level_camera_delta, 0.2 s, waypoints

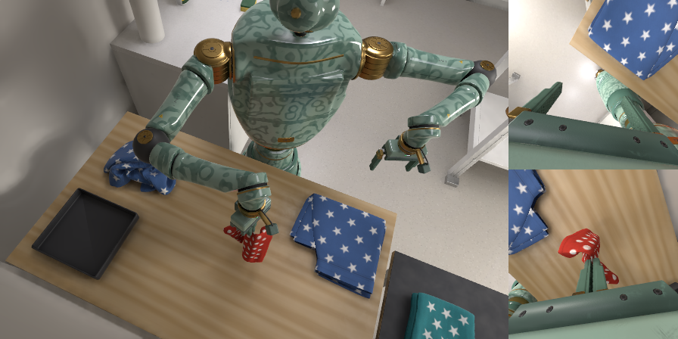R 31 867 306, 1 99 -14, -65 -10 -75, 3. L 485 864 526, 0 100 1, -100 0 0, 109. Base. Camera 1090, 4 86 50, 100 -5 0

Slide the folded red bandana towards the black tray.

R500500500501500500497 L500500501 B500500501
